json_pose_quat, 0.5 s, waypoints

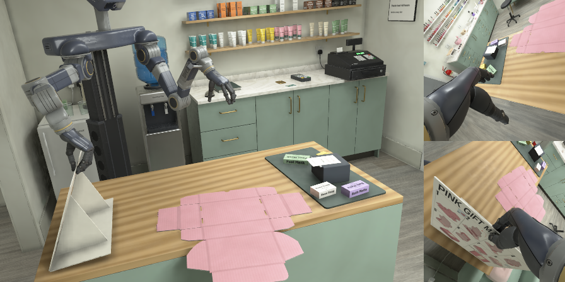R 505 -553 1102, -18 -30 -94, 48 80 -35, 0, tips 15 40 124, 20 52 125, 4 51 124, -12 49 122, -27 49 109. L 561 167 1150, 0 0 -100, -100 0 0, 96, tips 15 12 123, 21 -106 124, 4 -106 125, -13 -107 122, -28 -104 102. Base. Camera 1522 -1089 1555, -59 72 -35, 79 61 -8
{"right": {"position": [0.505, -0.553, 1.102], "rotation": [0.046, -0.262, -0.949, 0.171], "gripper": 0.000, "thumb": [0.015, 0.040, 0.124], "index": [0.020, 0.052, 0.125], "middle": [0.004, 0.051, 0.124], "ring": [-0.012, 0.049, 0.122], "little": [-0.027, 0.049, 0.109]}, "left": {"position": [0.561, 0.167, 1.150], "rotation": [0.000, 0.707, -0.707, -0.001], "gripper": 0.096, "thumb": [0.015, 0.012, 0.123], "index": [0.021, -0.106, 0.124], "middle": [0.004, -0.106, 0.125], "ring": [-0.013, -0.107, 0.122], "little": [-0.028, -0.104, 0.102]}, "base": [0.000, 0.000, 0.000]}

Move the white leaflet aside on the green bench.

{"right": {"position": [0.518, -0.531, 1.090], "rotation": [0.055, -0.261, -0.944, 0.196], "thumb": [0.015, 0.041, 0.123], "index": [0.020, 0.051, 0.124]}, "left": {"position": [0.562, 0.167, 1.149]}}
